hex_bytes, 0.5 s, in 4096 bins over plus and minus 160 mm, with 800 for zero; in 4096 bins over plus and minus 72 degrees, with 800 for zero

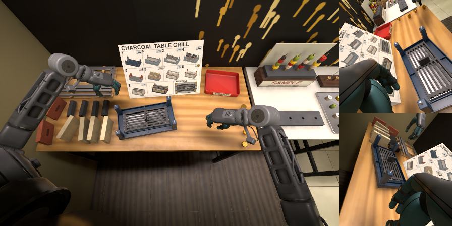R 203 661 232, 0 100 2, -90 -1 44, 20, tips 15 29 124, 24 65 125, 6 64 125, -10 40 66. L -286 634 382, -12 99 -4, -94 -13 -31, 52, tips 15 -13 124, 24 -79 126, 6 -81 125, -10 -40 66. Base. Head 35 66. Camera 824, 0 91 40, 100 0 0

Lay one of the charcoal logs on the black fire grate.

800800800800800800CA88008008008008008008008008008008008006DDA56C7F70E7A696BA147FA7E57FE7FB80F7FC7FF8087FD800800803800800800800800
